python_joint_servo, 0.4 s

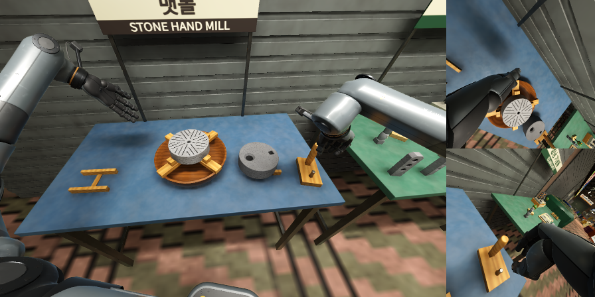R joints 61 72 -51 106 -131 100 -85, 569 -276 976, 5 -4 -100, 59 -80 6, 22, tips 17 28 123, 25 66 124, 6 66 124, -14 66 121. L joints 34 73 -4 81 108 -89 106, 617 393 1098, 25 -95 -20, -23 -26 94, 28, tips 58 -103 74, 33 -142 98, 6 -153 102, -22 -144 97. Torso joints 619. Base. Camera 130 11 1376, 70 10 -71, 14 -99 0
right.servo_j([1.069, 1.256, -0.896, 1.854, -2.280, 1.747, -1.492])
right.gripper.move(0.022)
right.move_thumb(0.017, 0.028, 0.123)
right.move_index(0.025, 0.066, 0.124)
right.move_middle(0.006, 0.066, 0.124)
right.move_ring(-0.014, 0.066, 0.121)
left.servo_j([0.593, 1.271, -0.071, 1.418, 1.886, -1.551, 1.858])
left.gripper.move(0.028)
left.move_thumb(0.058, -0.103, 0.074)
left.move_index(0.033, -0.142, 0.098)
left.move_middle(0.006, -0.153, 0.102)
left.move_ring(-0.022, -0.144, 0.097)
torso.move(0.619)
base.move(0.000, 0.000, 0.000)

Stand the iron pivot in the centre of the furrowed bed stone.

right.servo_j([1.056, 1.283, -0.913, 1.893, -2.310, 1.745, -1.489])
right.move_thumb(0.017, 0.028, 0.124)
right.move_index(0.025, 0.066, 0.125)
right.move_ring(-0.015, 0.067, 0.121)
left.servo_j([0.592, 1.271, -0.071, 1.420, 1.886, -1.550, 1.859])
left.gripper.move(0.029)
left.move_index(0.033, -0.144, 0.095)
left.move_ring(-0.022, -0.145, 0.096)
